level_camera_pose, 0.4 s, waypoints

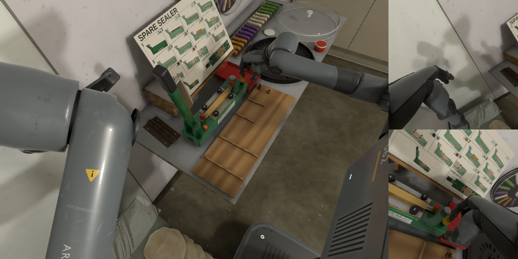R 177 691 724, -3 100 3, -68 -4 74, 13, tips 17 25 123, 25 65 124, 6 44 75, -13 40 66. L -243 348 205, 0 100 1, 85 0 -53, 96, tips 17 13 122, 29 -106 123, 6 -107 125, -18 -107 121. Base. Camera 1660, -6 83 56, 100 7 0
R544673431497600503432496574013t500500500i500500500m500500500r500500500 L439587301500600501585500447096t500500500i500500500m500500500r500500500 B500500500

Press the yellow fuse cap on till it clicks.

R545672431500600500432500574018t500501500i501509503 L439587302500600500585500447096
